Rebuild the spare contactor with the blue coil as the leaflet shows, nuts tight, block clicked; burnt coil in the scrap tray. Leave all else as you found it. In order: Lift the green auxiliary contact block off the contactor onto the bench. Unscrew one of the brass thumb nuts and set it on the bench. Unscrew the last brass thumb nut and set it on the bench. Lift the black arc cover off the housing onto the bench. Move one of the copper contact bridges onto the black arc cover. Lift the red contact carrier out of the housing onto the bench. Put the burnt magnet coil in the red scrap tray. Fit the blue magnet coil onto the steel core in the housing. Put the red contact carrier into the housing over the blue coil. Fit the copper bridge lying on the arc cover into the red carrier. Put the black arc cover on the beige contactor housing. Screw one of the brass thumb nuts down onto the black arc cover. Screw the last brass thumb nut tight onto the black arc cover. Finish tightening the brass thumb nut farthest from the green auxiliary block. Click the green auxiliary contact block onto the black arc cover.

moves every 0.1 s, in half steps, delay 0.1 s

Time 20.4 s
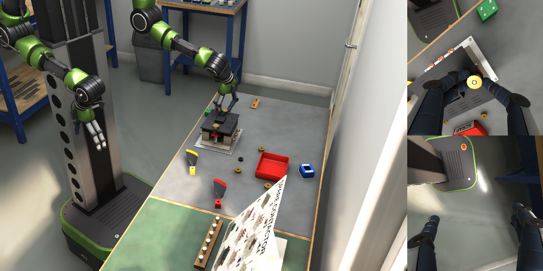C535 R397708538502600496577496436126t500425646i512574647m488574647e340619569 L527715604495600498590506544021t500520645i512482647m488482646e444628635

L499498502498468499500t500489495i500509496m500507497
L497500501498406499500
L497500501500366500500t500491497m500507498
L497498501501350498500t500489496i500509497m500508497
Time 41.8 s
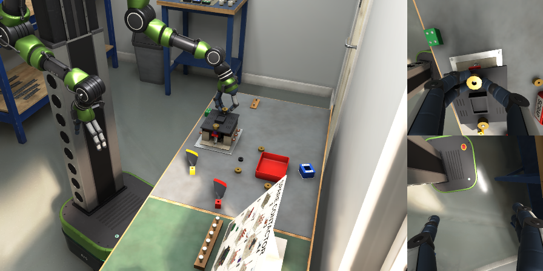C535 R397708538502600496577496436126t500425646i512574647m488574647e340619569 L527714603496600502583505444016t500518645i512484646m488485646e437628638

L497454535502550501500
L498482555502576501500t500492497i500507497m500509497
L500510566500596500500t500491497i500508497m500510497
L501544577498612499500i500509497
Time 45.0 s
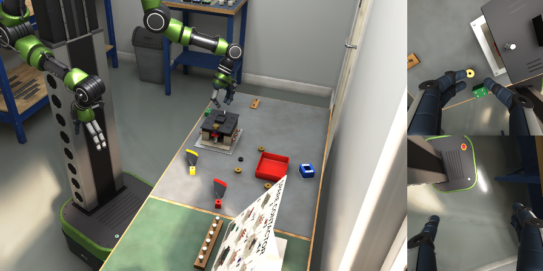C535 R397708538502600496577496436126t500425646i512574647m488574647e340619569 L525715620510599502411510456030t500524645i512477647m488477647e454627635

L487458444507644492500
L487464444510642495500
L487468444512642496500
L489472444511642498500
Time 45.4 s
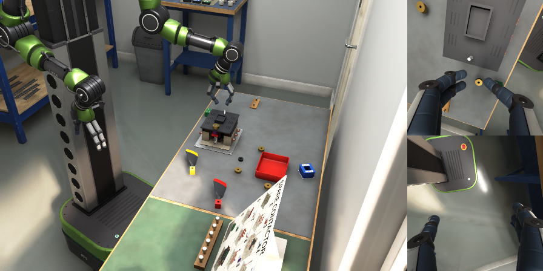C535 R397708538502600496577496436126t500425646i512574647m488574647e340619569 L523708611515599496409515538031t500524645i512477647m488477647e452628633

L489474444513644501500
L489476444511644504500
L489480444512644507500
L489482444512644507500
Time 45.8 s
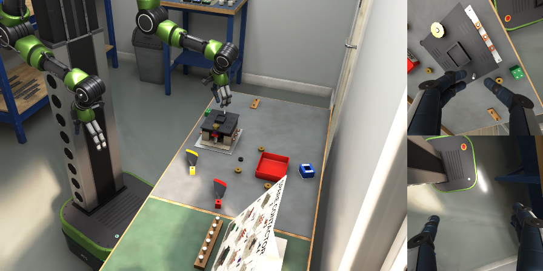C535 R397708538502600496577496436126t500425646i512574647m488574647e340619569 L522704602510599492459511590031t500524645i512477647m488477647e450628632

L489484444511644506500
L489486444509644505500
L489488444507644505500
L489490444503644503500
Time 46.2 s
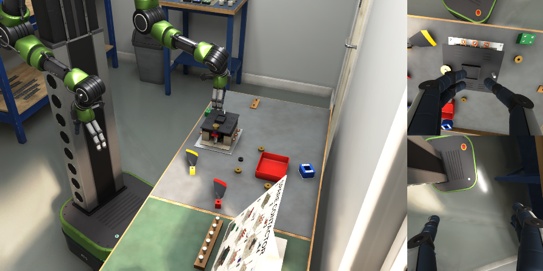C535 R397708538502600496577496436126t500425646i512574647m488574647e340619569 L520702592500600494541505591031t500524645i512477647m488477647e447628633

L489492444502644501500
L489496444500642500500
L488502446500640500500
L491508452498630499500
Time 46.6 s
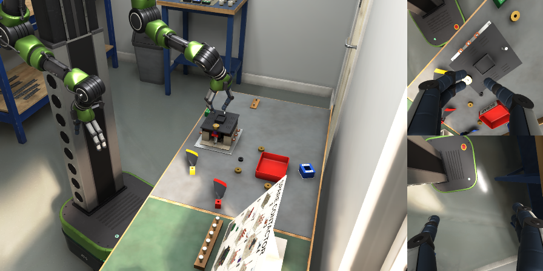C535 R397708538502600496577496436126t500425646i512574647m488574647e340619569 L518701583495600499595505530031t500524645i512477647m488477647e442628636

L492514459498612499500
L496518471496578499500
L497522484498544499500
L498518493498520499500
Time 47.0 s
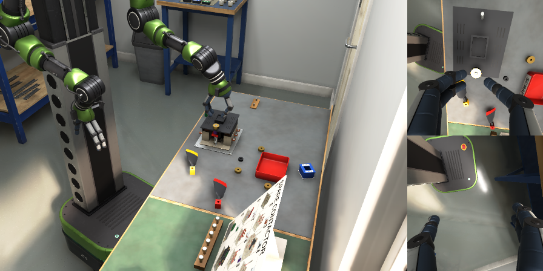C535 R397708538502600496577496436126t500425646i512574647m488574647e340619569 L517703575496600503593505463031t500525645i512477647m488477647e441628637

L499512497
hold
hold
hold
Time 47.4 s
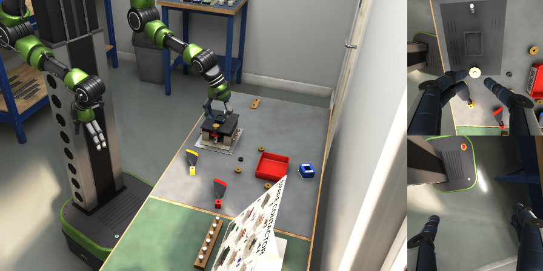C535 R397708538502600496577496436126t500425646i512574647m488574647e340619569 L517705574496600503589505455031t500524645i512477647m488477647e441628637

L499514502499500502500
L499528502
L499540502
L499542502t500497500i500504500m500505500
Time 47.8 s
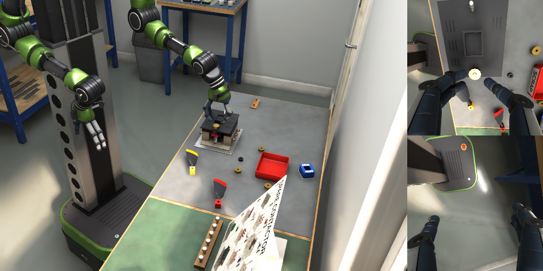C535 R397708538502600496577496436126t500425646i512574647m488574647e340619569 L517708574495600502589505455031t500524645i512477647m488477647e442628637

L499538502t500496500i500505500
L499530502t500496500i500505500m500506500
L499518502t500496501i500505500m500505500
Lt500496501i500504500
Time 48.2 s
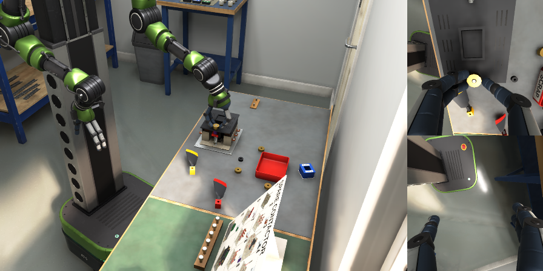C535 R397708538502600496577496436126t500425646i512574647m488574647e340619569 L517714574495600502589506455022t500521645i512481647m488482647e443628635

Lt500499500i500501500m500502500
Lt500491496i500508497m500509497
Lt500481491i500515494m500516493
Lt500478489i500519492m500519492
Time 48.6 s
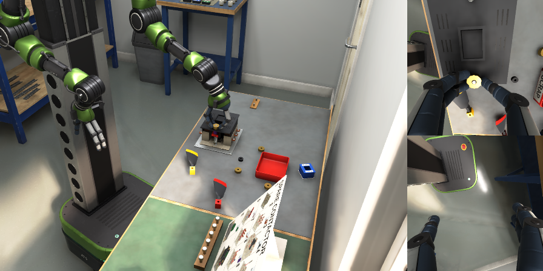C535 R397708538502600496577496436126t500425646i512574647m488574647e340619569 L517715574495600502589505455017t500518645i512483646m488484647e443628635

Lt500477488i500520492m500520491
L497498501500494500500m500520491
L497498501500466500500i500520492
L497498501500432500500
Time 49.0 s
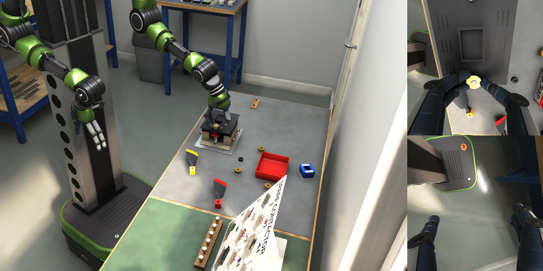C535 R397708538502600496577496436126t500425646i512574647m488574647e340619569 L517715574495600502590506456015t500517644i512484646m488484646e444628635

L497500501501404498500i500519492
L497500501501380498500
L497500501501362498500
L497498501501352498500
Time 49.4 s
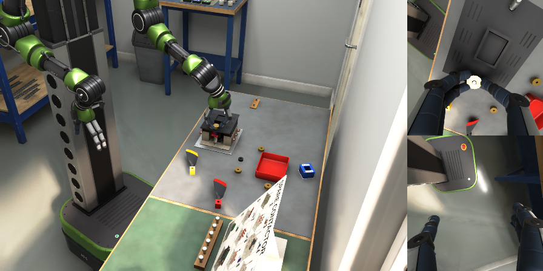C535 R397708538502600496577496436126t500425646i512574647m488574647e340619569 L516715575494600499598506521015t500517644i512485646m488485646e447628630

L497498501501346498500
L497498501503346499500
L497498501502346501500
L496498500502346501500
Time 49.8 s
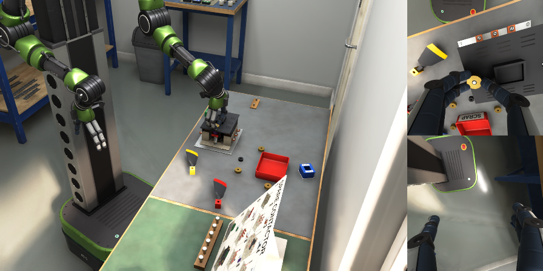C535 R397708538502600496577496436126t500425646i512574647m488574647e340619569 L516715575498600495545506589015t500517644i512485646m488485646e456626621

L496500500502346501500
L496500500502346501500
L496500499501346503500
L496498499501346503500
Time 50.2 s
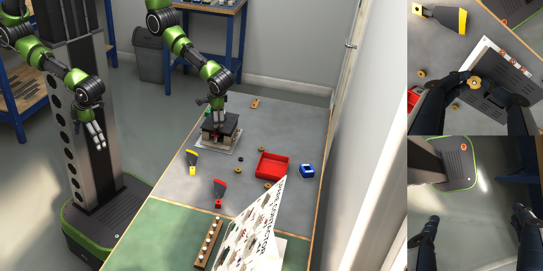C535 R397708538502600496577496436126t500425646i512574647m488574647e340619569 L516715575503600495469506595015t500517644i512485646m488485646e462624616

L496498499499346502500
L496500499499346502500
L497500497499346502500
L497500497499346502500
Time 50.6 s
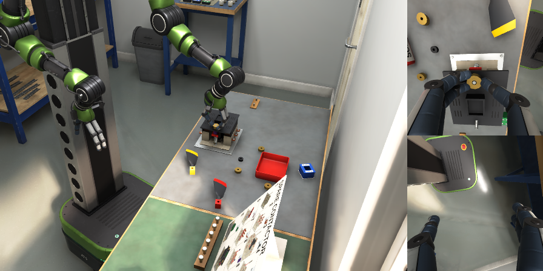C535 R397708538502600496577496436126t500425646i512574647m488574647e340619569 L516715574506600499403506524015t500517644i512485646m488485646e467623618

L499500497497346501500
L499500497497346501500
L499500497497346501500
L501500498497346501500
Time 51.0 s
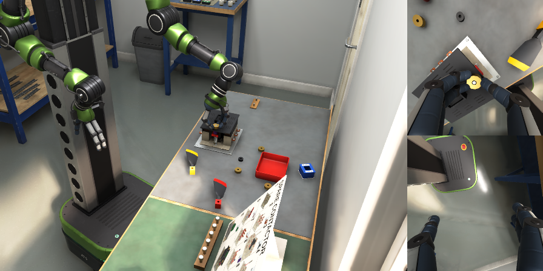C535 R397708538502600496577496436126t500425646i512574647m488574647e340619569 L516715574504600504421506440015t500517644i512485646m488485646e460626625

L501500498498346499500
L501500498498344499500
L500500500499348497500
L500500500497362497500
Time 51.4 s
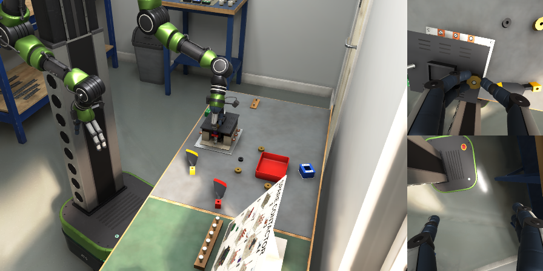C535 R397708538502600496577496436126t500425646i512574647m488574647e340619569 L516715574500600507487507401015t500517644i512485646m488485646e452627630

L500500500497376497500
L500498500497398497500t500486495i500512496m500512496
L500496500497436497500t500498499i500502499m500502499
L498496499t500501500i500499500m500499500
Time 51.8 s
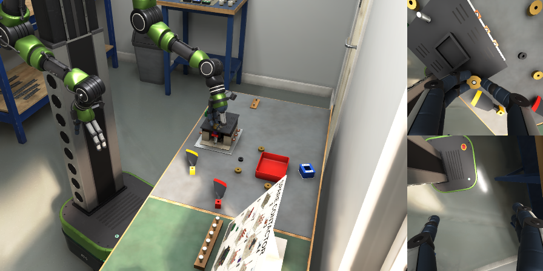C535 R397708538502600496577496436126t500425646i512574647m488574647e340619569 L516715574497600505554506416016t500517644i512484646m488485646e445628635

L498496499498490499500t500502500i500498500m500498500
Lt500503500i500497500m500497500
hold
hold
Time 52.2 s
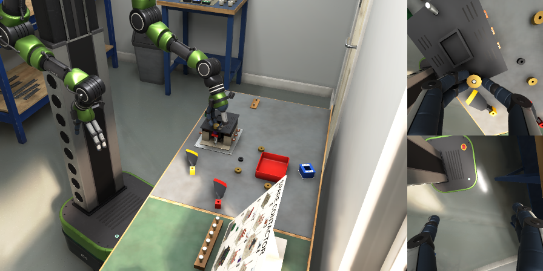C535 R397708538502600496577496436126t500425646i512574647m488574647e340619569 L516714574497600504560505420023t500521644i512480646m488481646e443628635

Lt500499500m500499500
L499500502500502500500
L499500502500530500500
L497498501500564500500
L497498501500594500500t500502500i500497500m500497500
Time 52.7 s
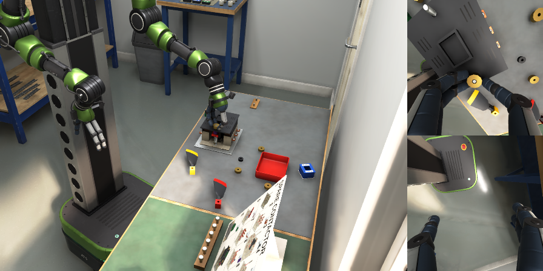C535 R397708538502600496577496436126t500425646i512574647m488574647e340619569 L516715574497600505553505416023t500520644i512480646m488480646e444628635

L498498499500618500500t500503501
L498498499498636499500
L499498497498648499500
L498498499497652501500m500499500
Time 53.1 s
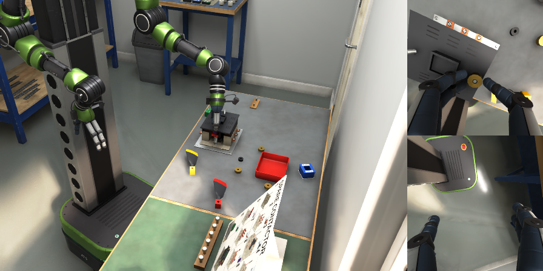C535 R397708538502600496577496436126t500425646i512574647m488574647e340619569 L516714574501600506487506401029t500523645i512477646m488478646e448628632

L498498499499652502500t500501500m500499500
L497498501499652502500i500499500
L497498503501652503500t500501500
L497498503502652501500
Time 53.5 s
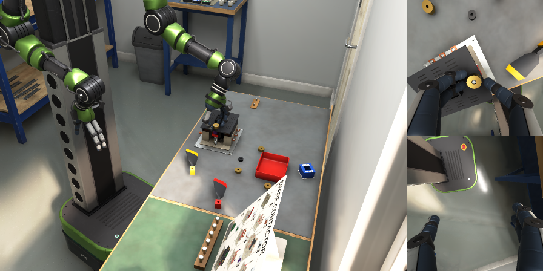C535 R397708538502600496577496436126t500425646i512574647m488574647e340619569 L516714574505600502415506448030t500524645i512477646m488477646e459626626

L497498503502652501500
L499498504502652501500
L499498504502652501500
L499498504502652501500
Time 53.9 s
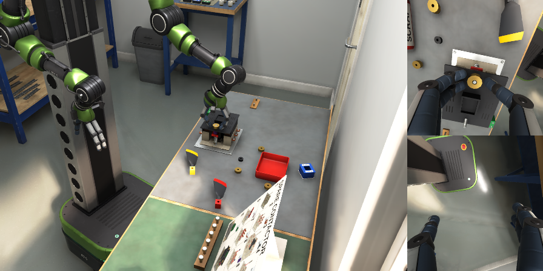C535 R397708538502600496577496436126t500425646i512574647m488574647e340619569 L516714574506600498406506534031t500524645i512476646m488477646e466623618

L499498502502652501500
L499498502502652501500
L499498502502652501500
L499498502502652501500
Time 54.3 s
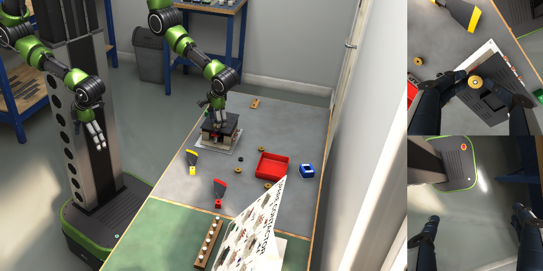C535 R397708538502600496577496436126t500425646i512574647m488574647e340619569 L516714574502600495468506594031t500524645i512476646m488477646e464623615

L499500502503652499500t500496499i500503499m500503499
L499500502501652498500t500499500i500502500m500501500
L499502502501652498500t500495499i500504499m500504499
L499502502500652500500t500499501i500502501m500502501
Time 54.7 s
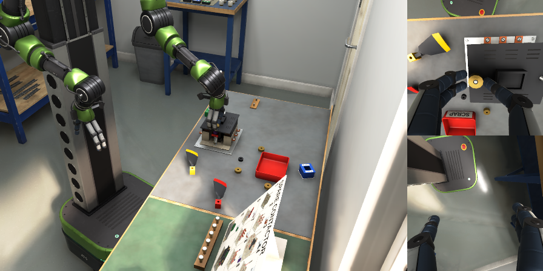C535 R397708538502600496577496436126t500425646i512574647m488574647e340619569 L516715574497600496553505584027t500523645i512478646m488478646e456626621

L502502501500652500500t500502501i500504501m500504501
L502500501499642497500m500503501
L502498501499602497500i500505500m500505500
L500498500499546497500t500493498i500504498m500504498
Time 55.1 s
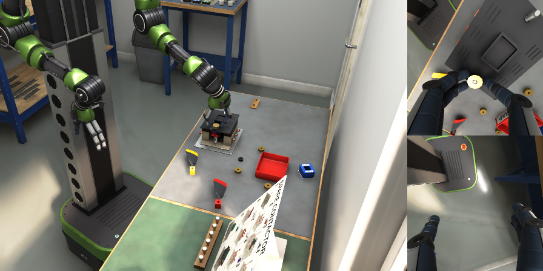C535 R397708538502600496577496436126t500425646i512574647m488574647e340619569 L516715574494600500599506514025t500523646i512482647m488482647e448628630

L499500502498468499500t500486496i500508497m500508497
L499500504498406499500t500481493i500512495m500512495
L499500504500366500500t500484494
L497498503501352498500i500511496m500512495
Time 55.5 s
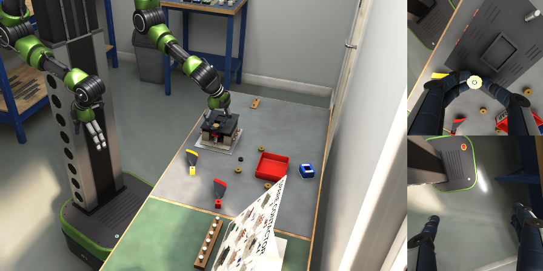C535 R397708538502600496577496436126t500425646i512574647m488574647e340619569 L516715574495600498595506532017t500519644i512484646m488484646e447628630

L497498503503348499500
L495498502502348501500
L495498502501346503500m500512496
L495498502501346503500
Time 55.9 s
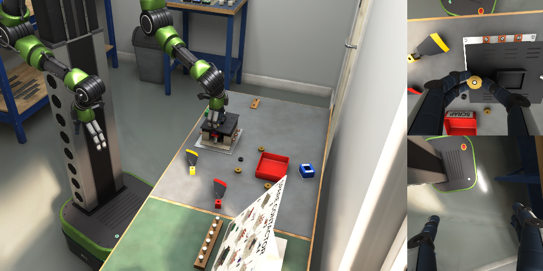C535 R397708538502600496577496436126t500425646i512574647m488574647e340619569 L516715575499600494524506597017t500519644i512485646m488484646e458625619

L495498502501348503500
L494498500501348503500
L494498500502348501500
L494498498500348500500
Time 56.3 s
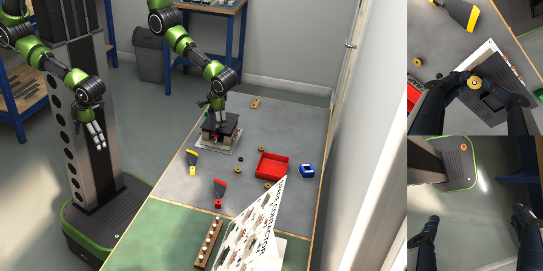C535 R397708538502600496577496436126t500425646i512574647m488574647e340619569 L516715575503600495449506586017t500519644i512485646m488484646e464623615

L494500498500348500500
L496498499499348502500
L497498497499348502500
L497500497497348501500
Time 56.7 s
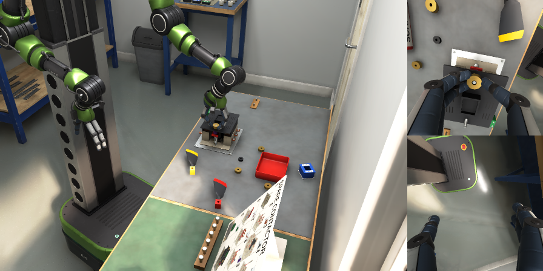C535 R397708538502600496577496436126t500425646i512574647m488574647e340619569 L516715574506600501400506503017t500518644i512485646m488484646e466623619

L497500497498348499500
L499498497498348499500
L499498497498348499500
L501500498498348499500
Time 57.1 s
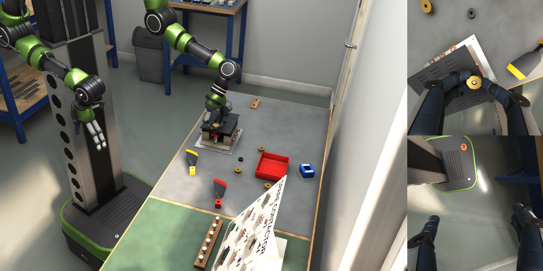C535 R397708538502600496577496436126t500425646i512574647m488574647e340619569 L516715574503600505435506424017t500518644i512484646m488484646e457626627

L501500498498348499500m500514495
L500500500498350499500
L500500500497362497500
L500500500499376497500
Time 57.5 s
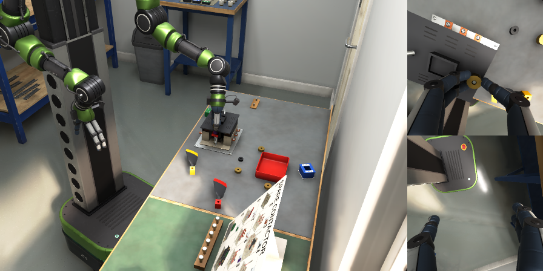C535 R397708538502600496577496436126t500425646i512574647m488574647e340619569 L516715574498600506507506400017t500518644i512484646m488484646e449628632

L500498500500396496500t500491497i500507498m500509497
L500496500499432497500t500498499i500502499m500502499
Lt500501500i500499500m500499500
L498496499t500502500i500498500m500498500
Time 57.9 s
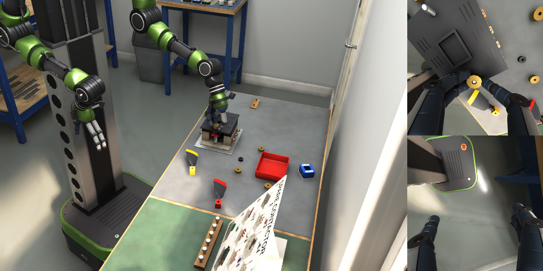C535 R397708538502600496577496436126t500425646i512574647m488574647e340619569 L516715574496600504559505419019t500519644i512483646m488483646e444628635

Lt500503500i500497500m500497500
L499496502t500503500i500497500m500497500
Lt500502500
Lt500500499i500498500m500497500
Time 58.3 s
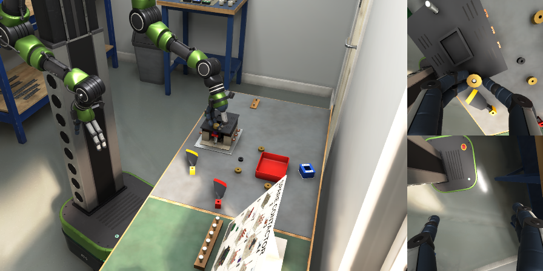C535 R397708538502600496577496436126t500425646i512574647m488574647e340619569 L516714574496600504560505420025t500522644i512480646m488480647e443628635

Lt500501500i500497500m500497500
Lt500501501
L499500502501510498500t500502501
L499500502501542498500
L497500501500576500500
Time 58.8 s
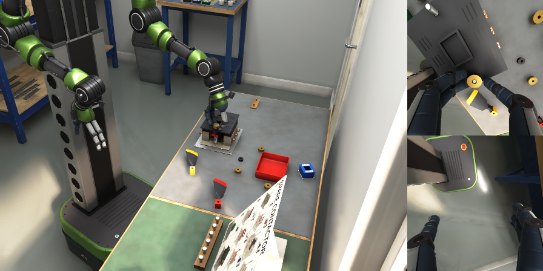C535 R397708538502600496577496436126t500425646i512574647m488574647e340619569 L516714574497600504558505418030t500524645i512477646m488477647e443628636

L499498502500606500500
L498498499499626502500
L498498499500642500500
L499498497497650501500
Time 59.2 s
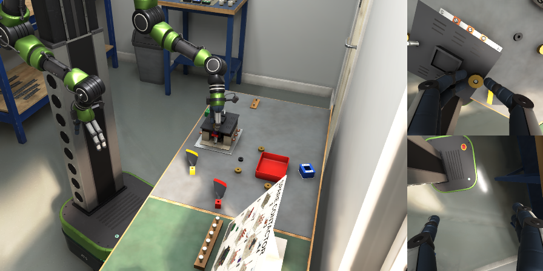C535 R397708538502600496577496436126t500425646i512574647m488574647e340619569 L516714574500600506500506400030t500524645i512477646m488477647e447628633

L498498499497652501500
L497498501499652502500
L497498501500652500500
L497498501502652501500
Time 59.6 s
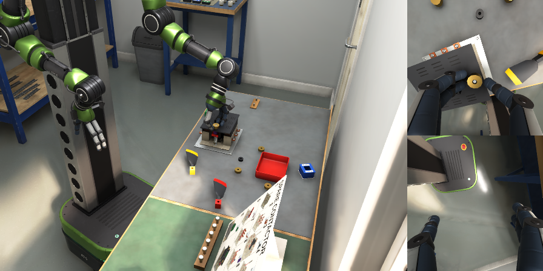C535 R397708538502600496577496436126t500425646i512574647m488574647e340619569 L516714574505600502416506446030t500524645i512477646m488477647e460626625

L499498504502652501500
L499498504501652503500
L499498504501652503500
L499498502502652501500
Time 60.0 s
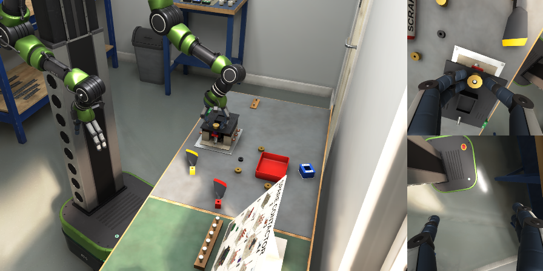C535 R397708538502600496577496436126t500425646i512574647m488574647e340619569 L516714575506600498402506521030t500524645i512477646m488477647e466624620

L497498503502652501500
L497498501502652501500
L499498502502652501500
L499498502503652499500
